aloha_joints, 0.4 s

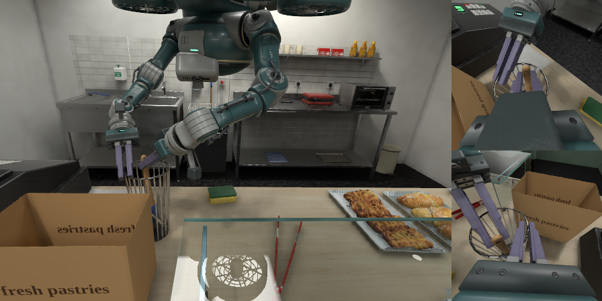R joints 45 -7 -54 36 -90 28 -64, 460 134 1115, 39 77 -50, 88 -47 -5, 9. L joints 38 37 -43 60 106 -68 -89, 399 134 1125, 12 -79 -60, -99 -14 0, 17. Torso joints 851. Camera 685 656 1395, -70 -61 -37, -67 74 4
[0.662, 0.649, -0.748, 1.045, 1.853, -1.195, -1.554, 0.21, 0.784, -0.114, -0.947, 0.625, -1.571, 0.492, -1.126, 0.11, 0.851]

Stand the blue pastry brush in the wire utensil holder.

[0.660, 0.623, -0.747, 0.991, 1.851, -1.195, -1.596, 0.14, 0.779, -0.112, -0.944, 0.630, -1.569, 0.489, -1.131, 0.09, 0.850]
